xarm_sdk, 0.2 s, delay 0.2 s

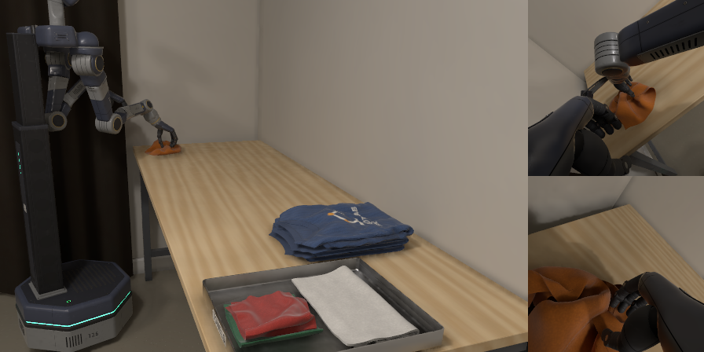R 544 54 42, 1 0 -100, 99 -14 1, 32, tips 15 23 125, 21 70 125, 4 70 125, -13 70 122, -28 73 109. L 336 166 193, 7 -3 -100, -92 38 -7, 40, tips 15 -19 124, 21 -75 126, 4 -74 125, -13 -75 121, -27 -76 110. Base. Camera -544 -2214 577, 59 76 -27, 80 -60 2
right.set_servo_cartesian([544.2, 53.8, 42.2, 179.6, -0.1, 81.8])
right.set_gripper_position(284)
right.move_thumb(14.6, 23.3, 124.6)
right.move_index(21.2, 70.2, 125.2)
right.move_middle(3.8, 70.4, 125.5)
right.move_ring(-12.8, 70.5, 121.9)
right.move_little(-27.9, 72.7, 109.2)
left.set_servo_cartesian([335.5, 166.3, 193.0, -176.0, 0.1, -112.5])
left.set_gripper_position(355)
left.move_thumb(14.6, -19.4, 124.1)
left.move_index(20.8, -74.7, 125.7)
left.move_middle(3.9, -74.4, 125.0)
left.move_ring(-12.7, -75.0, 121.4)
left.move_little(-26.9, -76.3, 109.6)
base.move(0.0, 0.0, 0.0)

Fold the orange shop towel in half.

right.set_servo_cartesian([543.5, 54.1, 35.3, 179.7, 0.0, 81.3])
right.move_thumb(14.7, 23.1, 124.6)
right.move_index(21.1, 70.3, 126.0)
right.move_middle(3.9, 70.5, 125.5)
right.move_little(-27.9, 72.8, 109.2)
left.set_servo_cartesian([335.5, 166.2, 193.1, -176.0, 0.1, -112.5])
left.set_gripper_position(354)
left.move_thumb(14.8, -19.4, 125.0)
left.move_index(20.7, -74.8, 125.7)
left.move_middle(4.0, -74.3, 125.8)
left.move_ring(-12.7, -75.1, 121.3)
left.move_little(-27.0, -76.5, 109.6)
base.move(0.0, -0.1, 0.0)
